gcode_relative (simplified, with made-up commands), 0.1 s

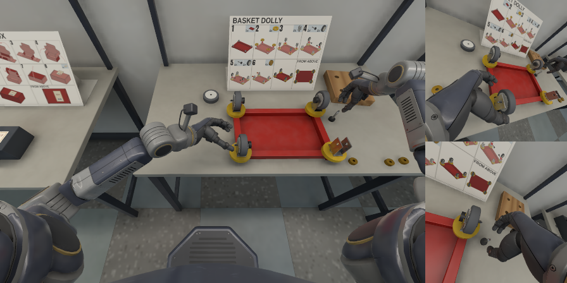R 594 -507 101, -3 5 -100, 96 -29 -4, 40, tips 15 20 124, 24 74 125, 6 74 125, -10 40 66, -21 39 59. L 426 -53 122, -12 -87 -48, -97 -1 26, 84, tips 15 3 124, 24 -96 125, 6 -96 126, -10 -40 66, -21 -39 60. Base. Head 0 57. Camera 103 -1 598, 54 0 -84, 0 -100 0

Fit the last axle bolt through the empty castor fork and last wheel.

T1 G91 G1 X1.3 Y-3.0 Z-6.8 A-0.7 B-0.3 C0.4 S39.8
T2 G91 G1 X0.0 Y0.0 Z0.0 A0.0 B0.0 C0.0 S84.3
